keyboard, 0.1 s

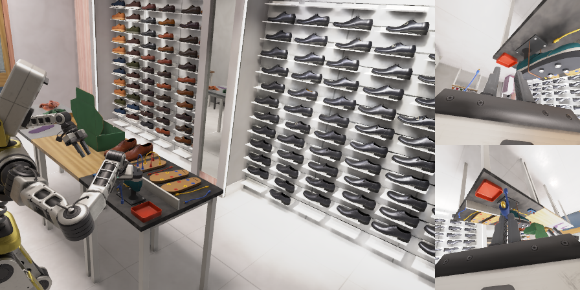R -345 652 1176, -11 78 61, -98 0 -18, 5. L -609 678 1491, 58 79 -21, 34 0 94, 29. Base. Camera 944, 3 36 93, 100 -10 0

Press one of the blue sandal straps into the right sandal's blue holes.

R> x4 B 0 0 -0.2
